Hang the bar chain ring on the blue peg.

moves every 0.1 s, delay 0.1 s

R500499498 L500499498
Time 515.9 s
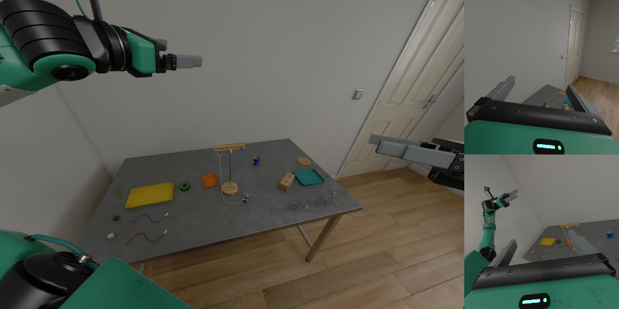C535 R567537314421507561560530574110e623620255 L470502361557507582578525443110e355531292

R498501501
R494504504500501499493
R486509511499503497500
R477515518498505496493
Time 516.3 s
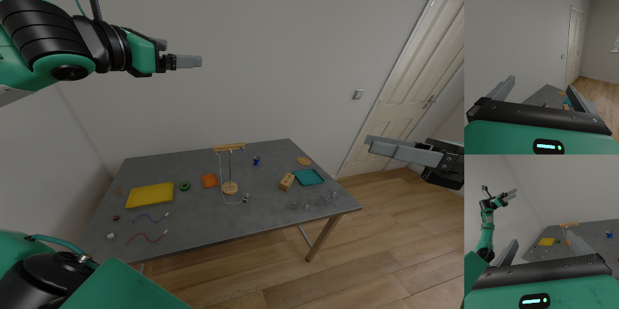C535 R565538316422508562561530573103e623621255 L469502361557507582578525443110e355531292

R471519523498506495500
R468521526497507495493e486503514
R468522527497508494500e483503517
R467523527498508494494
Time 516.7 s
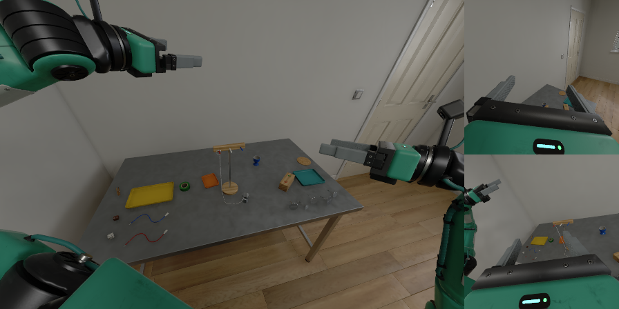C535 R552547328429516568570528566089e619621260 L469502361557507582578525443110e355531292

R467522527498507494500
R467522527497507494493
R467523527497508494500
R467523527497508494494
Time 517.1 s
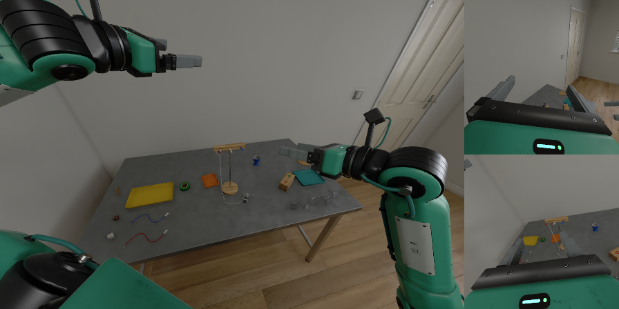C535 R537557340439525575579523557076e610621267 L469502361557507582578525443110e355531292

R468522527497508494500
R468522527498507494493e470501518
R468522527498507495500
R467523527497508494493
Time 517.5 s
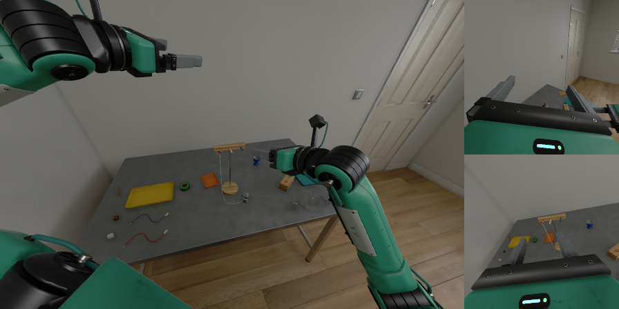C535 R524566352448533579586518548063e599621276 L470502361557507582578525443110e355531292

R468522527497508494500
R468522527497507494494
R468522527497507494500
R469522528498508494500e477485518
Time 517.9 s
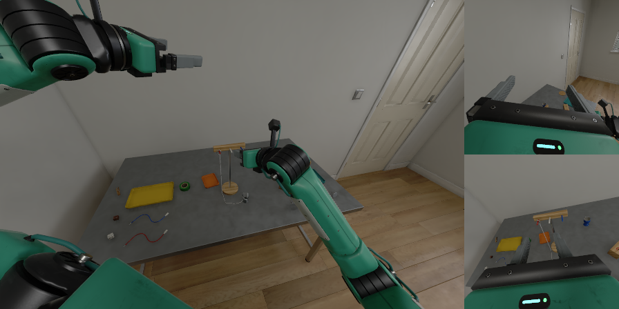C535 R508578366462542583592512536050e586620283 L470502361557507582578525443110e355531292

R470522528498508495500e490471522
R471521529497507495500e494461525
R474520529497507495500e491458525
R477519528498507495500e487460522 L501499498
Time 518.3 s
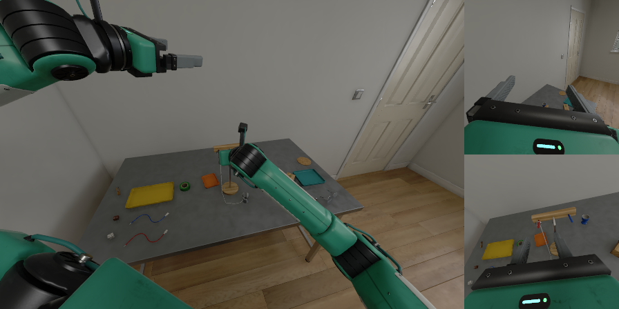C535 R494588379475548584597505525050e579608292 L470502361557507582578525443110e355531291

R484515523498505496500e486469516
R492509516499503497500e490479510
R498504508499502499500e495489505
hold
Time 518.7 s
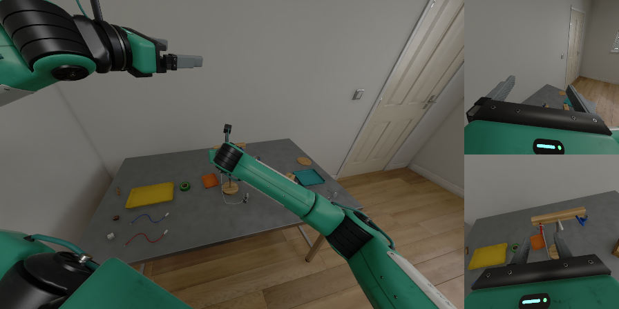C535 R488594389484551585598500519050e575595299 L470502360557507582578525443110e356531291

R501498498500500500500
R501498498
hold
hold
hold
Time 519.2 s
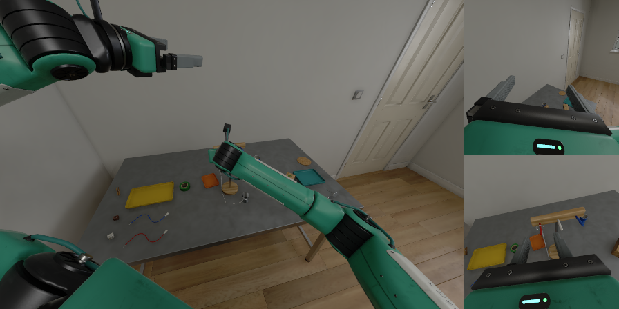C535 R488594389484551585598500518050e574594300 L470502360557507582578525443110e355531291

R501498498
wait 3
R499501502e500496501
R498505506500500500495e499491503
R496512513e497485505
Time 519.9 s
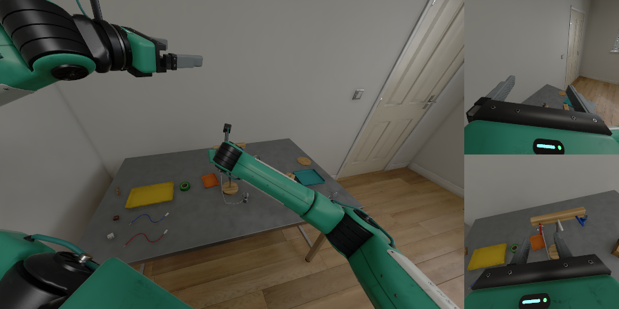C535 R487594389484551585598500518050e574593300 L470502360557507582578525443110e355531291

R495517519e495480507
R496515519e493480507
R497511516500500500497e492482506
R497509514e492482505
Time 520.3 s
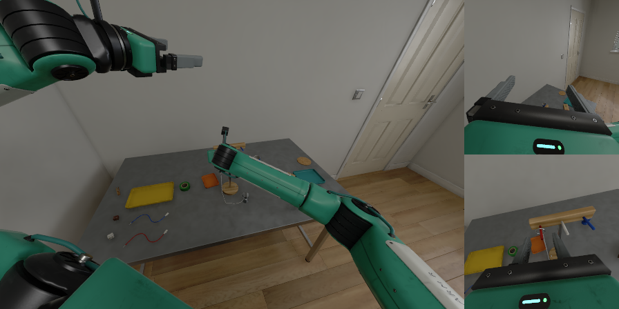C535 R485601397484551585598500518045e573585302 L470502360557507582578525443110e355531291

R498508512e491483505
R499506510e492488503
R499504507e492494502
R500501503e495497501
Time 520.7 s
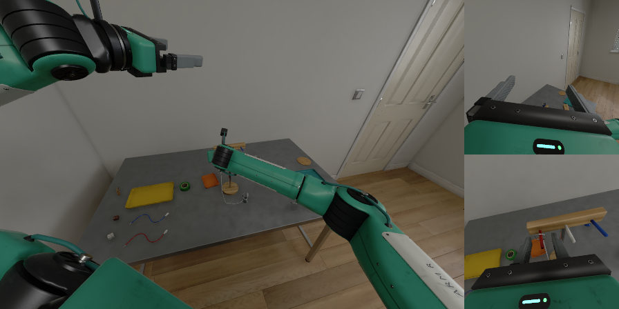C535 R484605403484551584598500518042e570579304 L470502360557507582578525443110e355531291

Re497498501
hold
R501499498501501501460
R501499499501501501460
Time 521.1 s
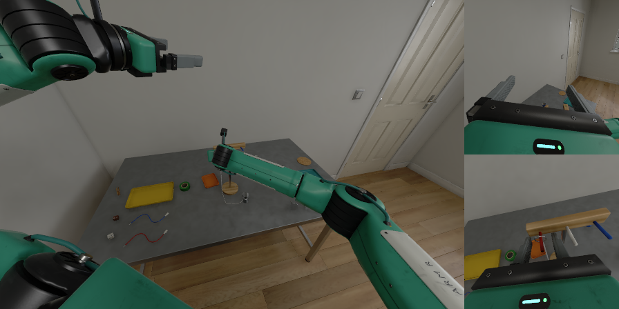C535 R483606405484551584598500519042e569577305 L470502360557507582578525443110e355530291

R500499499500500500460
hold
hold
hold
